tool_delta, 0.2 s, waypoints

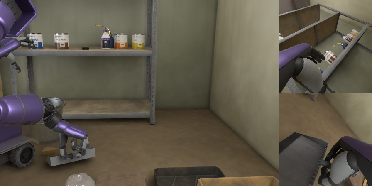R -339 691 1307, 3 100 -8, 88 1 47, 3, tips 30 61 195, 31 102 196, 11 79 109, -18 75 98, -39 73 89. L -781 214 1846, 26 50 83, -47 82 -34, 168, tips 26 19 216, 37 -183 218, 7 -183 219, -22 -184 213, -49 -181 180. Camera 774, 0 24 97, 100 -1 0

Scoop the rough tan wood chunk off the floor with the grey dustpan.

R528496497501499501497t503520491i504480490m500500500r500500500l501500500 L500500500t500500500i500500500m500500500l500500500
